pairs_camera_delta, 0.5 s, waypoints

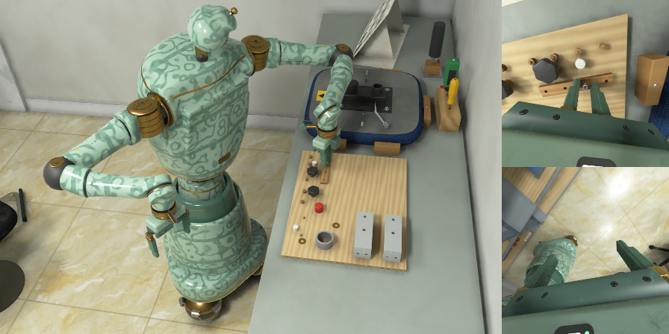R -232 216 1682, 5 74 66, -68 51 -52, 110. L 263 -22 2014, 6 75 66, 59 -56 59, 21. Base. Camera 1367, -6 -75 -66

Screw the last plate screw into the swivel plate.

L: position x=+0 y=+1 z=+1 rotation rx=-0.1 ry=+0.0 rz=-0.1 grip=-13 | base forward=+0 left=+0 turn_left=+0.0
